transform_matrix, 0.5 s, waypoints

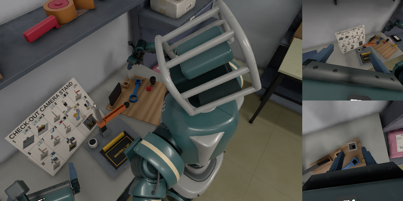R 632 -316 142, 42 0 -91, -2 -100 0, 54. L 209 432 538, 80 -34 -50, -46 -88 -14, 110. Base. Camera -97 400 1039, 39 -49 -78, -79 -62 -1
right matrix: 0.906 -0.018 0.423 0.632 -0.018 -1.000 -0.005 -0.316 0.423 -0.003 -0.906 0.142; gripper: 0.054
left matrix: 0.391 -0.455 0.800 0.209 -0.337 -0.880 -0.336 0.432 0.856 -0.139 -0.497 0.538; gripper: 0.110
base: 0.000 0.000 0.000

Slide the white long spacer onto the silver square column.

right matrix: 0.906 -0.018 0.424 0.655 -0.018 -1.000 -0.005 -0.316 0.424 -0.003 -0.906 0.091
